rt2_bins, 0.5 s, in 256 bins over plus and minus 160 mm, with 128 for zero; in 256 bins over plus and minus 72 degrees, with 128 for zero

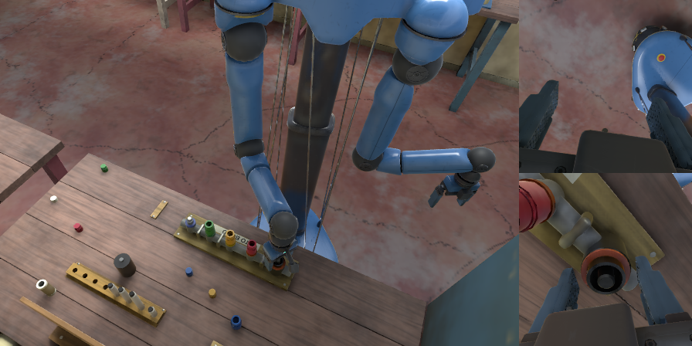R 405 -37 81, 0 0 -100, -68 74 0, 61. L 105 500 142, 0 0 -100, 26 -97 0, 94. Base. Camera 884 -41 1135, -61 -9 -79, -18 98 3

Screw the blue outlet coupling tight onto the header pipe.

0 130 127 147 128 128 132 88 128 128 128 128 128 128 0 128 128 128
